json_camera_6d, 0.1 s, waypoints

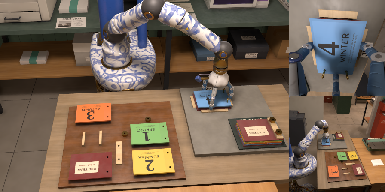R 321 5 1433, 2 75 66, 40 -61 69, 121, tips 0 -70 147, 59 36 147, -60 30 147. Base. Camera 995, 0 -75 -66
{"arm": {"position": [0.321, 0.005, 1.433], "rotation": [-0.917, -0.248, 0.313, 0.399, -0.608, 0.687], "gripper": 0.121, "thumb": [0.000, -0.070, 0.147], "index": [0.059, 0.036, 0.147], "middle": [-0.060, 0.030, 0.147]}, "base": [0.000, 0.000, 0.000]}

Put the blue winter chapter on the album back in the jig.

{"arm": {"position": [0.321, 0.007, 1.434], "rotation": [-0.913, -0.254, 0.319, 0.407, -0.602, 0.687], "gripper": 0.107, "thumb": [0.000, -0.060, 0.149], "index": [0.051, 0.027, 0.149], "middle": [-0.052, 0.024, 0.149]}, "base": [0.000, 0.000, -0.001]}
